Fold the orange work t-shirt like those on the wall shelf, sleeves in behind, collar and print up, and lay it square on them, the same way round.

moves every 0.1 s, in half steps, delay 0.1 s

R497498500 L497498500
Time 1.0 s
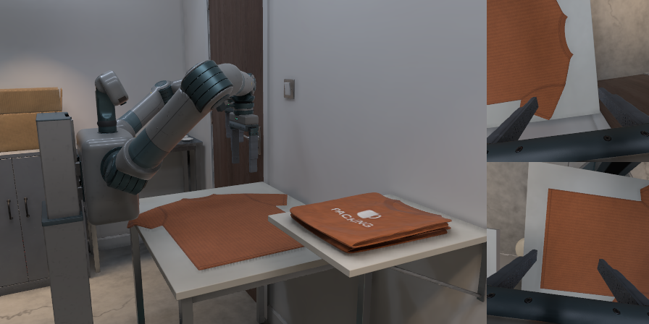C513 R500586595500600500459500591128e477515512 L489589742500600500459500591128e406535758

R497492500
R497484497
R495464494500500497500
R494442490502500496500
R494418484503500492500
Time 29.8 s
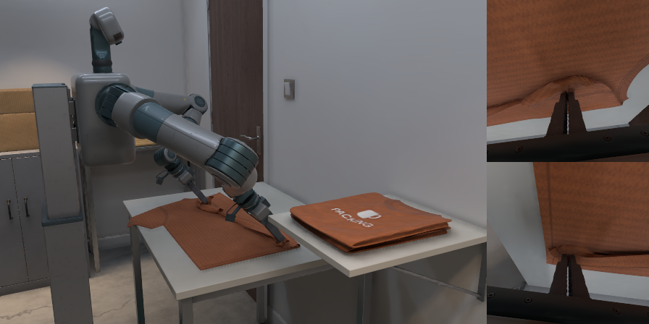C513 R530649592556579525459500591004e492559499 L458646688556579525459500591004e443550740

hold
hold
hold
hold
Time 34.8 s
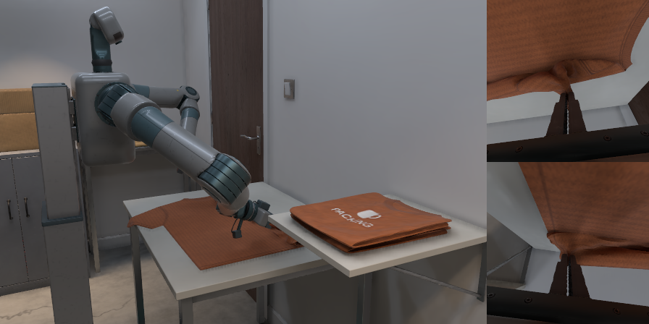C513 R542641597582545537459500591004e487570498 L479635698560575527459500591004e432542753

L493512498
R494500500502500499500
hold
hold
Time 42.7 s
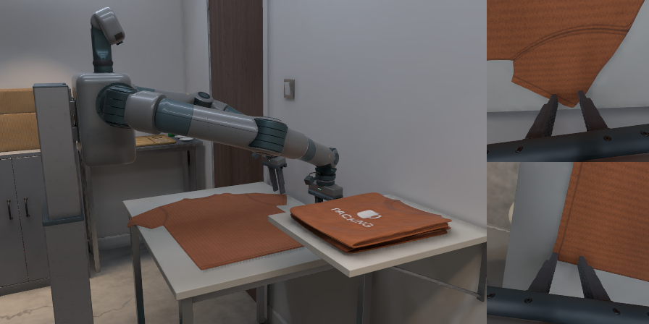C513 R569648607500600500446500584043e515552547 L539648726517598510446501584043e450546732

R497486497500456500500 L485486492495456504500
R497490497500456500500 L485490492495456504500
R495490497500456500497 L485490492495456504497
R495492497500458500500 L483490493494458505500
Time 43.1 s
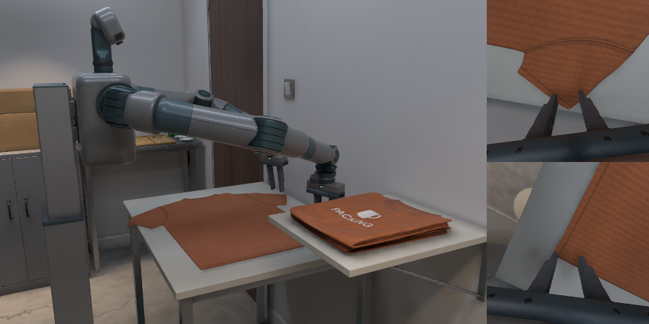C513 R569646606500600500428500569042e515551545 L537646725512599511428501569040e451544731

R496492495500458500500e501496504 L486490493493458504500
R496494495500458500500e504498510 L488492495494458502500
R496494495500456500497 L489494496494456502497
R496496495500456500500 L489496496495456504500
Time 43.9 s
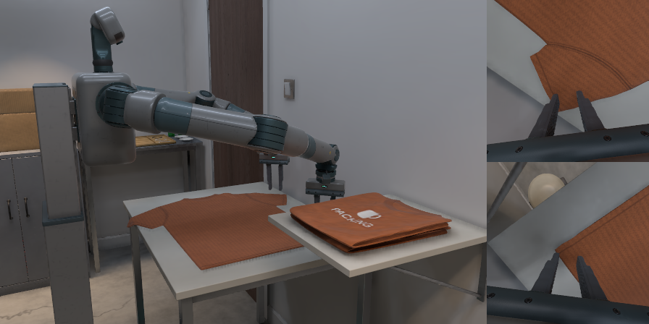C513 R569645604500600500404500528037e515550544 L535644723504600509404501528037e453545727

R495500494500458500500 L497502500494456500500
R495502494500456500500 L497504500494456500500
R495502494500456500500e501502504 L500506500494456500500
R495504494500456500500e502504509 L501508502494458500500
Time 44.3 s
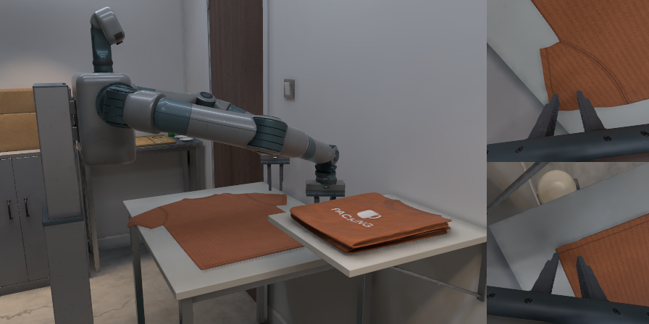C513 R569646603500600500400500504037e514550543 L535645723502600506400501504037e454546726

R495506494500456500500e502504509 L503508500494458500500
R496508495500456500500e501506510 L503510500494458500500
R495510494500458500500 L503512503494456500500
R495508494500460500500 L503512503494460500500
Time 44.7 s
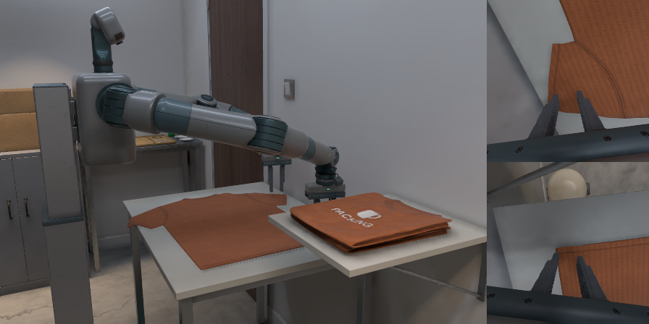C513 R568648602500600500402500480037e514550542 L536647723500600503402501480037e455549723

R495508494500466500500 L503510503496464498500
R496506495500472500500 L501508502496474498500
R497504497500482500500 L500506500499480498500
R497500500 L498502501
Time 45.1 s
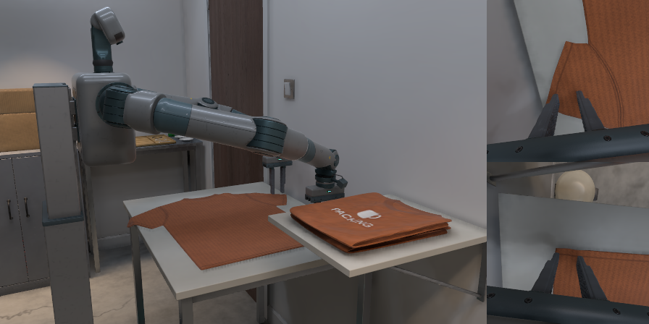C513 R568649601500600500407500462037e514551542 L537649723500600500407501462037e456552720

hold
R496496501500498497500
hold
R497496500
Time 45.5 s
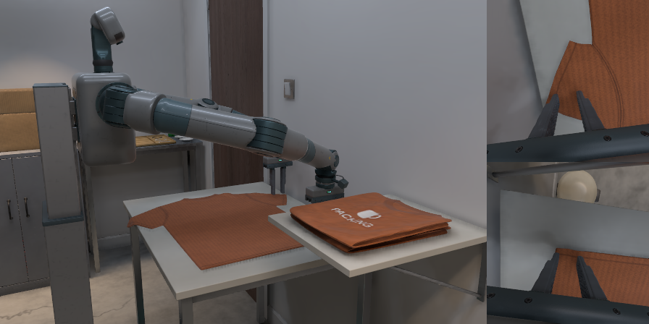C513 R568649601500600500409500459037e514551542 L537649724501600500409501459037e456553719

R497498500500500500500
hold
hold
hold
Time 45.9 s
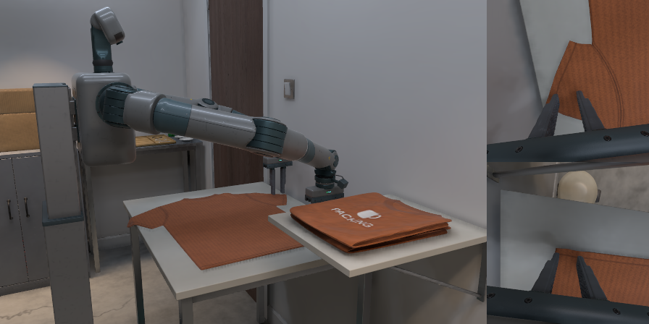C513 R568650601500600500409500459037e514551541 L538649724501600500409501459037e456553719

hold
hold
R496496501 L492496499
L492494499
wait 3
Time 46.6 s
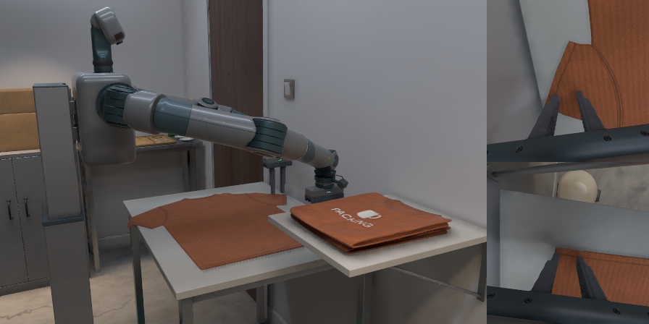C513 R568649601500600500409500459037e514551541 L537649723501600501409501459037e456552720

hold
R497500500 L496502501
R497504500 L496508501
R497510500 L494514500498500501500
R497514500 L494518500
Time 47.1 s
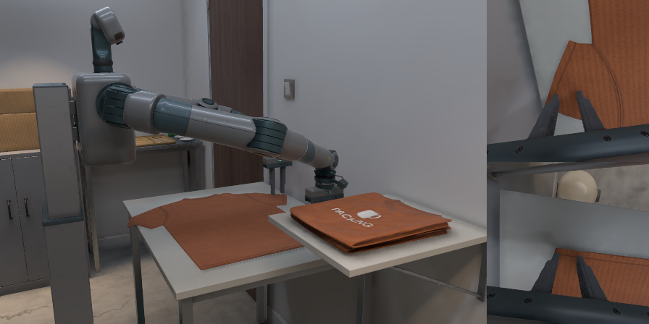C513 R568650601500600500409500459037e514551541 L537650724501600500409501459037e456553720

R496514501 L494516500
R496512501 L494516500
hold
R498502501
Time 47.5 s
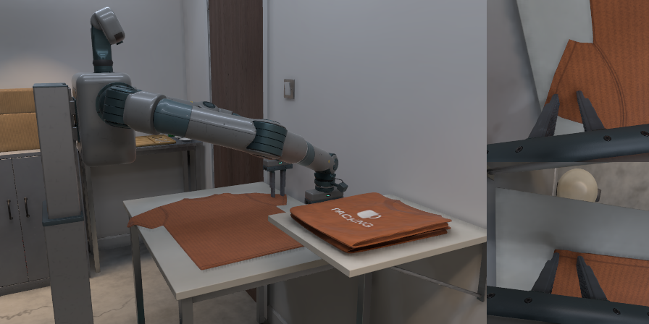C513 R568653601500600500409500459037e514553542 L537653724500600500409500459037e457556716

hold
hold
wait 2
R496500501 L494500500
R496502501 L494502500
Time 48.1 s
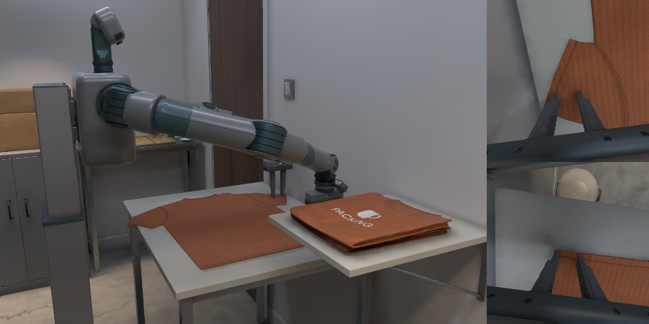C513 R568653601500600500409500459037e514553542 L537653724500600500409500459037e457556716

R496506501 L493504498
R497506500 L493504498
R497508500
R497508500
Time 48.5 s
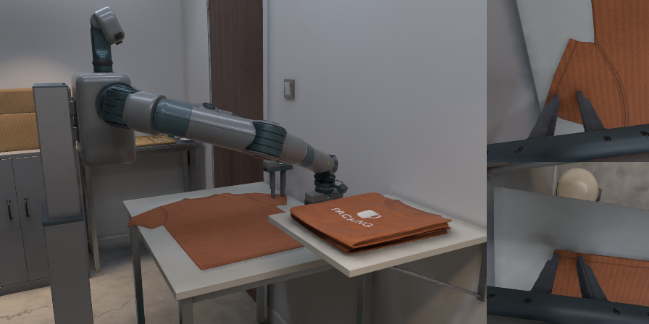C513 R568654601500600500409500459037e514554543 L537654724500600500409500459037e457557715

hold
R497506500
hold
L492504499
hold
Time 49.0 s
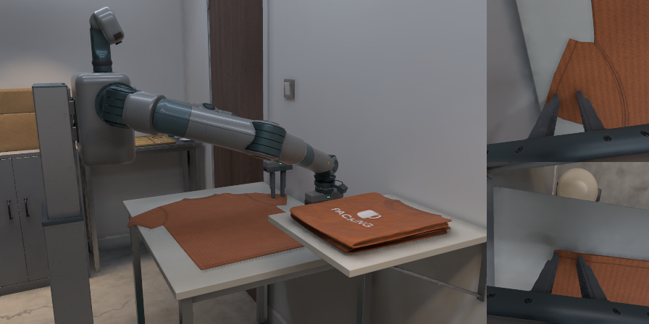C513 R568654601500600500409500459037e514554543 L537654724500600500409500459037e457557714

hold
hold
R497506500500498500494 L493504498498498501494
R493504498 L490504498
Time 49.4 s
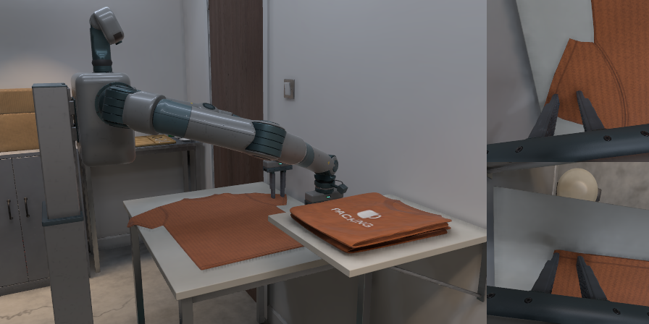C513 R568654601500600500409500459037e514554543 L537654724500600500409500459037e457557714

R490504498500500500492 L486504496500500500495
R489504496 L483504496500500500500
R489504496500500500496 L483504496500500500495
R488504495 L483504496
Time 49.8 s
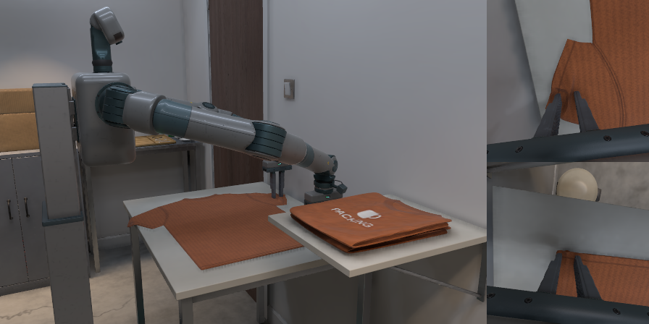C513 R567654601500600500409500459023e514554542 L537654723500600500409500459022e456557716

R488504495500500500495 L486504496498500501495
R488504495 L486502496
R489506496500500500495 L486504496500500500495
R489506496 L485504495
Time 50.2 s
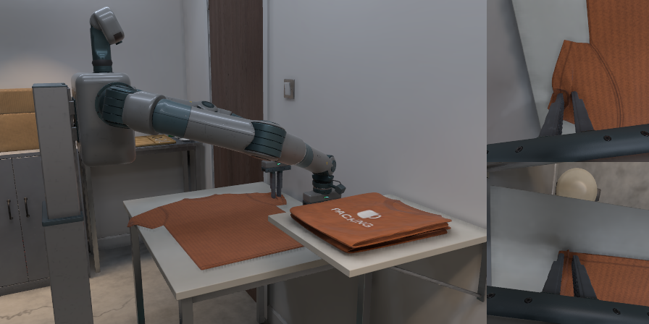C513 R566654601500600500409500459013e513554541 L535654723500600500409500459013e456556719

R488504495498500501496 L486504496500500500496
R488504495 L486504496
R488504495498500501497 L487504498498500501497
hold
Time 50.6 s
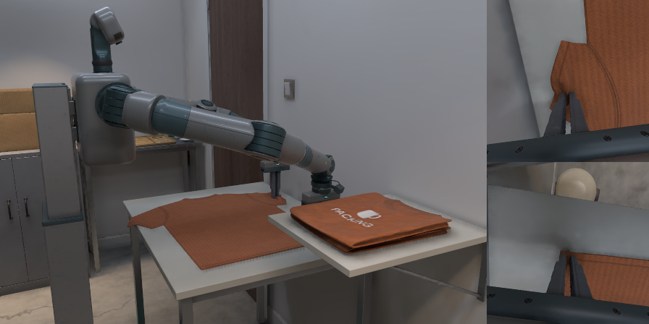C513 R565654600500600500409500459006e513554540 L534654722500600500409500459002e454554721

R492506497 L490504498
hold
hold
R495504497500500500490
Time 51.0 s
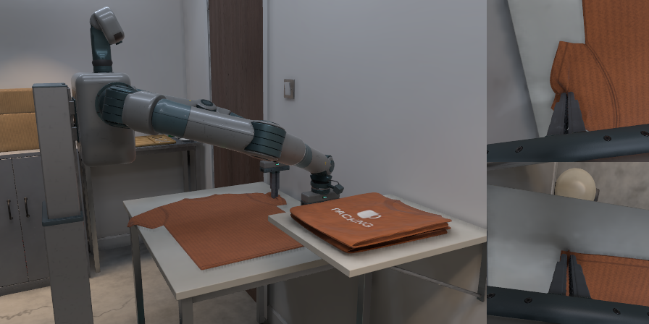C513 R564654600500600500409500459006e513554539 L534654722500600500409500459002e454554722

hold
R495506497 L494506500
hold
R496506498
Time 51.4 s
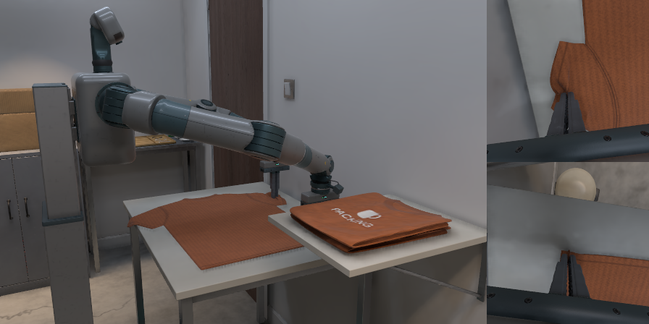C513 R564654600501600500409501459005e513554539 L534654722500600500409500459002e454554722

hold
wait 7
L493504498
hold
hold
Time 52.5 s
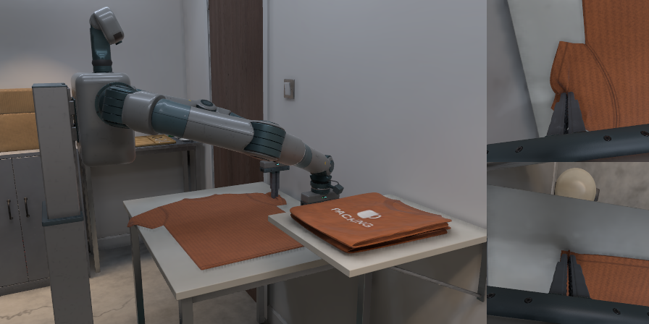C513 R564654600501600500409501459005e513554539 L534654722500600500409500459002e454554722

L494506500
hold
hold
hold
hold
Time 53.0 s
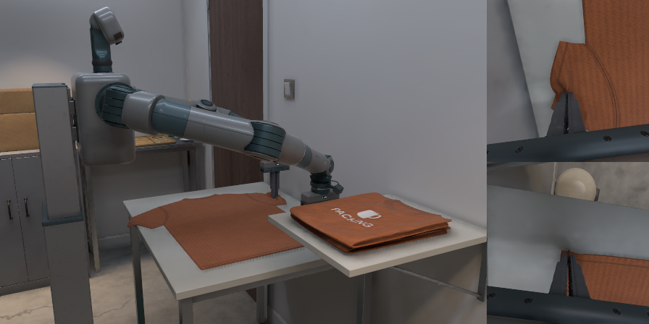C513 R564654600500600500409501459005e513554539 L534654722500600499409500459002e454554722

hold
L494504500
hold
hold
L494506500
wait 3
L494504500
hold
hold
L494506500
hold
hold
L493504501
hold
hold
L494506500
hold
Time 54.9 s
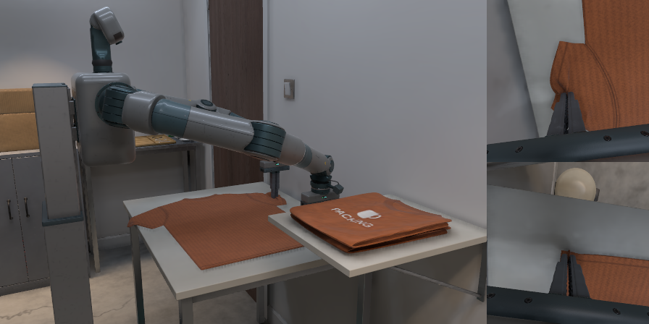C513 R564654600500600500409500459005e513554539 L534654722500600499409500459002e454554722

R496504498
hold
R496506498
L494504500
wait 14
R496500498 L492492499
R493494498 L490478498502502499500
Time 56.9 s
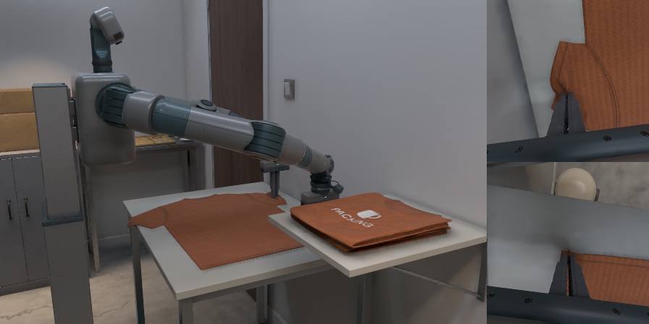C513 R564654600501600500409501459005e513554539 L534654722500600499409500459002e454554722

R493488498502500499500 L487462498
R492482497502500496500 L486448496
R490478498503500495500 L481438493
R489474496503500492500 L477436491
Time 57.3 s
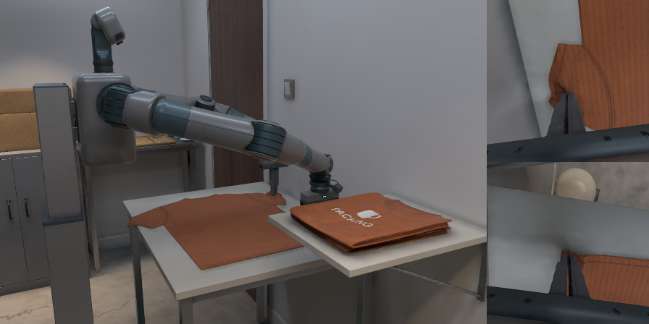C513 R564652600501600501409502459005e513553538 L533649721501600500409501459002e453550726

R489474496503500492500 L472436490502500499500
R489476496505500490500 L470440489
R488478495505500490500 L464444486502500496500
R485480495505500490500 L464448486
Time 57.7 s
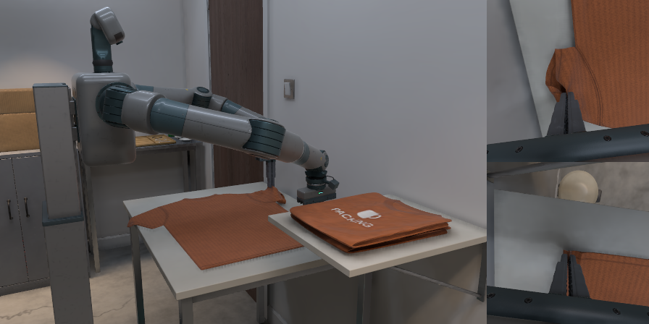C513 R562649599506600503409507459005e512551533 L529639720501600501409502459002e450541733

R487484498 L471462488
hold
hold
hold
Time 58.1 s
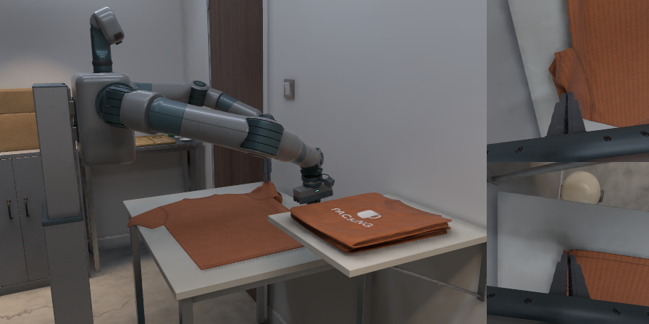C513 R561647598510599505409511459005e511549528 L525633718503600502409503459002e446534739

hold
hold
hold
hold
L498500501
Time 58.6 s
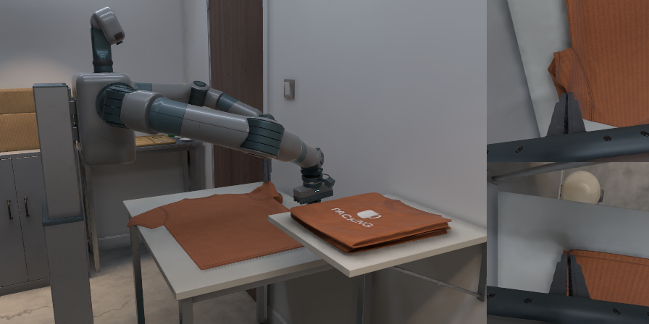C513 R561647598509599505409510459005e511549528 L525633718503600501409503459002e446534739

R497498500
L500500500
hold
hold
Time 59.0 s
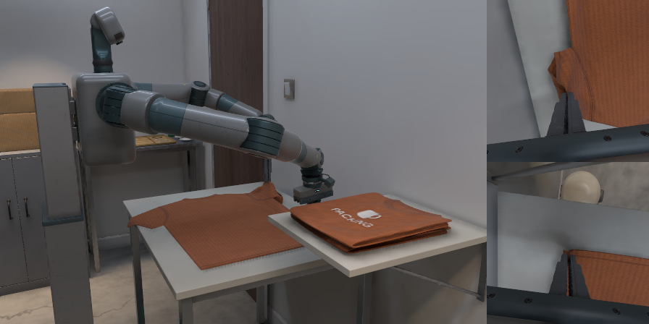C513 R561647598509599505409510459005e511549528 L525634718502600501409503459002e446535738

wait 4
R497490500500500497500 L490484498500498497500
R494484500502500493500 L482472494
R489478496502500490500 L470460489502498496500
R485478495504500489500 L459458483502500496500
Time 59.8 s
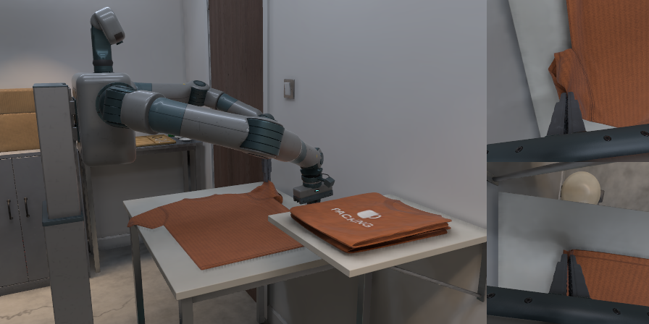C513 R561646598510599505409511459004e510549527 L525632718503600502409504459002e445533740

R481480493505500490500 L450458480503500495500
R479482491505500490500 L443460478502500493500
R478484490506500489500 L440464473502500493500
R477484491505500488500 L437466473502500493500e467456529
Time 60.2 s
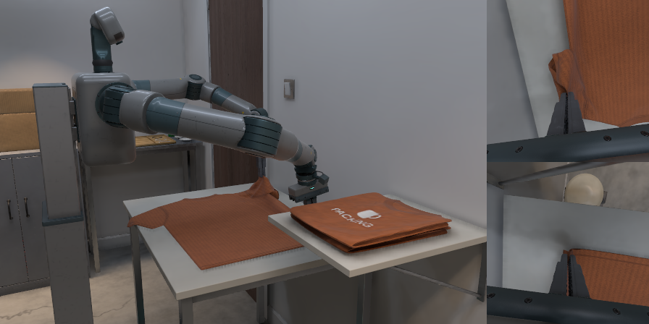C513 R559643597516598507410517459004e508548522 L518626715506600503409507459002e441527745

R475486490505500488500e487496469 L433470471502500493500
R474486491505500488500e485494468 L433474468502500493500
R474488488507500486500e484492466 L431480470505500493500
R472492490507500486500e482500468 L430486468503500492500
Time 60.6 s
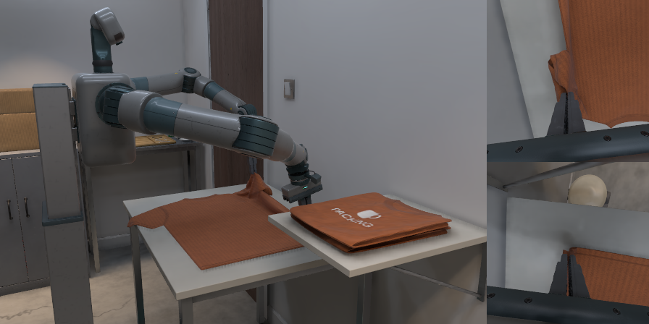C513 R555641596523597510412525460004e506547516 L508621710511599505410512459002e435519750

R474494488507500486500 L428490469505500490500
R472494490507500486500 L428494469505500490500
R474496488507500486500 L430498468505500490500
R472498490507500486500 L431504470505500490500
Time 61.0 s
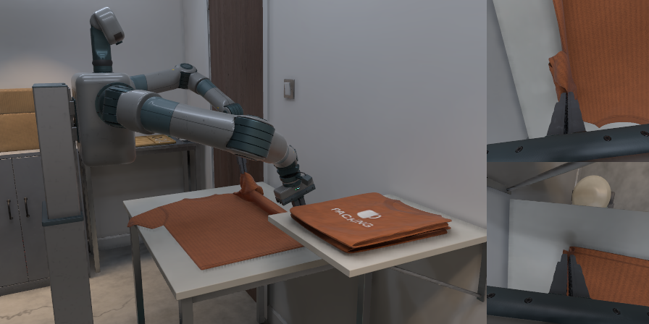C513 R551640594530595513414533461004e503547510 L497619705516598507410518459002e431515753

R474500488507500486500 L431510470504500489500
R475502490505500485500 L433516471505500488500
R475502490505500485500 L435520471505500488500
R475504493505500485500 L437524473505500488500
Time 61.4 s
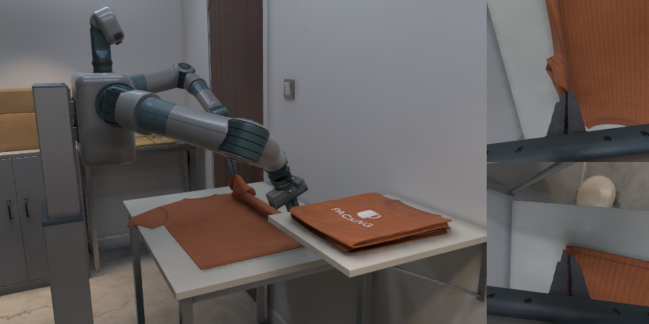C513 R548640592537591517417540463004e499548505 L487621700522597510412524460002e429515755

R477506491507500483500 L441528475505500488500e506530500
R479508491508500485500 L442532476507500486500
R479510491508500485500 L445536476507500486500
R481512493508500485500 L451540477508500485500
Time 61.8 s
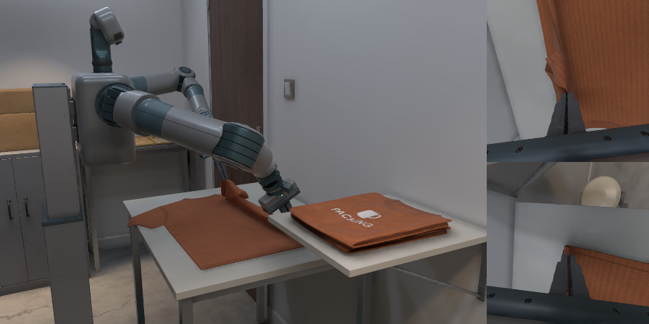C513 R544642590545587520420549464004e496550500 L477625696529595513414532461002e429520755

R483512493507500483500 L456542480505500485500
R483512496505500485500 L461544483507500483500
R486512496505500485500 L467542486505500485500
R487512498507500486500 L470542487505500485500e506578492
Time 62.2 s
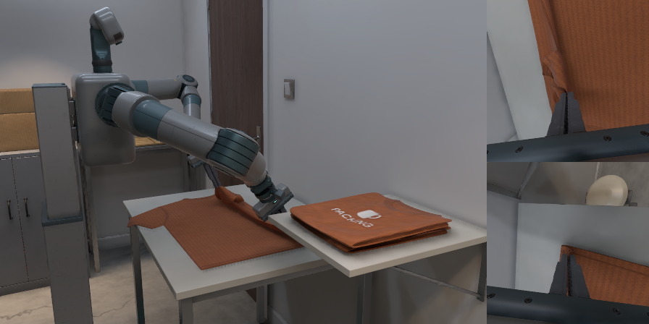C513 R542644589552583523425556466004e492554497 L470632692537592517417540462002e431530754

R489512496505500488500 L475540490507500486500e496588498
R492512497505500488500 L479538491507500486500
R493508498505498490500 L485534495505500488500
R494508500503500492500 L486528496504500489500
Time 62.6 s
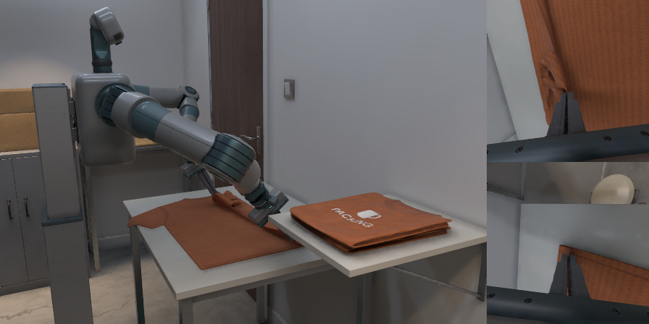C513 R540646588557578525429563468004e490557496 L466638690544588520420548464002e432543753

L490518498
R496502501502500496500
L497502500
hold
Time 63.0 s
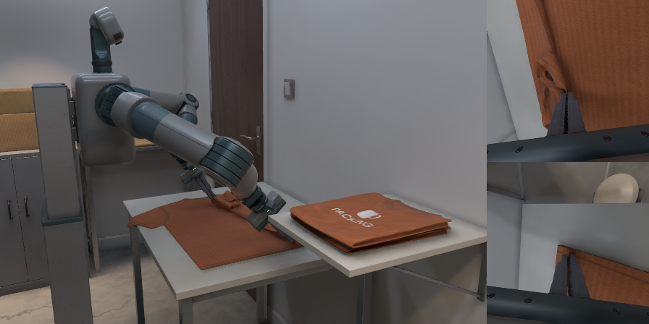C513 R540647588560576527431566469004e489558495 L465642690548585521422552465002e431550752

hold
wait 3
R500498500 L500500503
hold
hold
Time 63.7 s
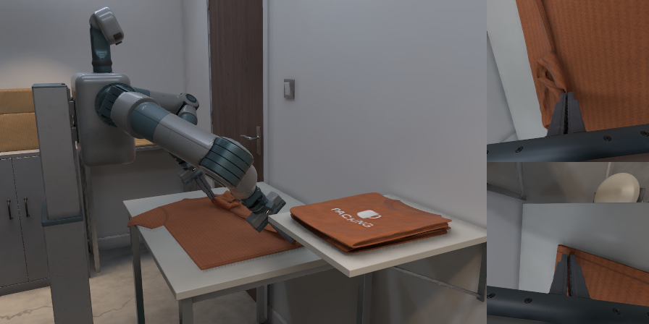C513 R540648588560575527432566469004e489558495 L465642690548585521422552465002e431550752

L498500501
hold
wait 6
R496498501 L496502501502500499500
R494498500500500497500 L493506501
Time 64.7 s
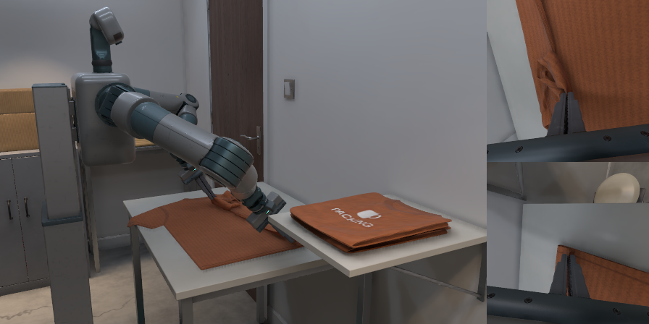C513 R540648588560575527432566469004e489558495 L465643690548585521422552465002e431550752

R490500498502500496500 L489512502503500497500
R487500498503500495500 L487516503503500495500
R486502496503500495500 L485518505503500495500
R486502496503500495500 L483520504503500495500
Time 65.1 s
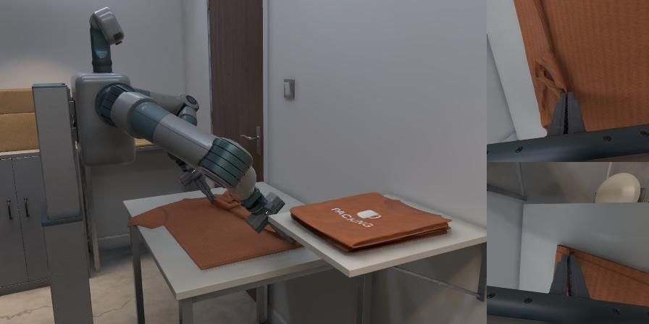C513 R539648588561574528433567469004e488559494 L464644690549584522423554465002e431552752

R485504495502500493500 L484520506503500495500
R485506495 L483520504503500495500
R485506495502500496500 L485516505
R489504496 L487512503
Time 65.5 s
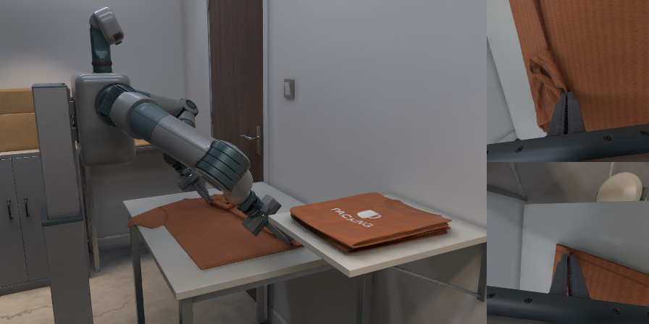C513 R537649587564572529435570470004e487560493 L462648691551583524425556466002e430557752

hold
L494504502
hold
hold
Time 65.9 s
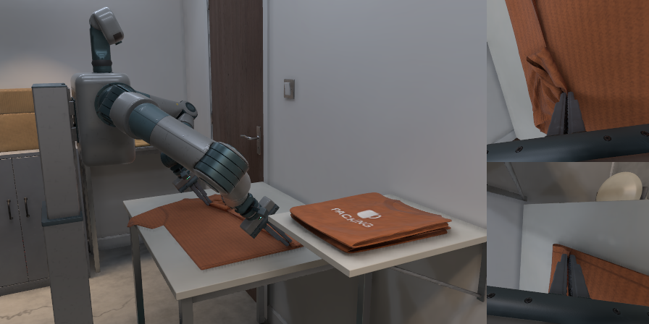C513 R536650586564571529435570471004e486561493 L461649691552582524425557467002e429559752

hold
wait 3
R496496501499500498510 L497496503499498498511
R496494501500500497520 L497494503499498498521
R494492500 L496492501
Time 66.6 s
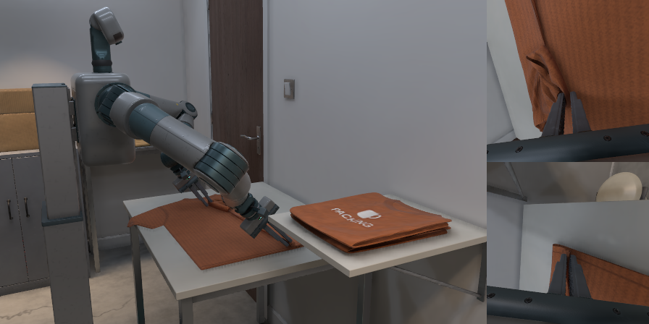C513 R536650586564571529435570471021e486561493 L461649691552582524425557466023e429559752

R493492498 L494492500
R490492498 L492492497
R487492498 L489490496
R481486493498500504500 L485488495498500501500e504492499
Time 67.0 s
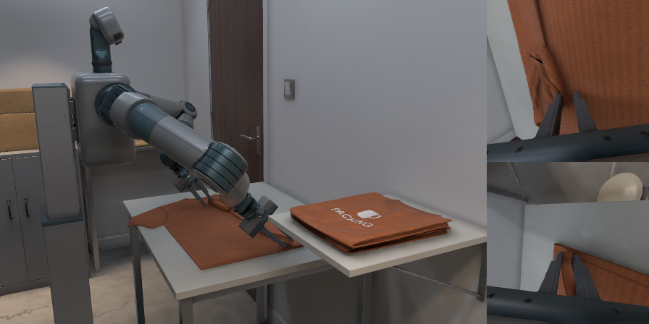C513 R535649586565570529436571471024e485561492 L460648691552582524426557466023e429559752

R471480488495500510500 L481482493497500505500e505480503
R456466480490500519500 L472472492495500512500
R441456477487500527506e501448483 L464462489490502519505
R433448471485500532500 L461456489488500523500
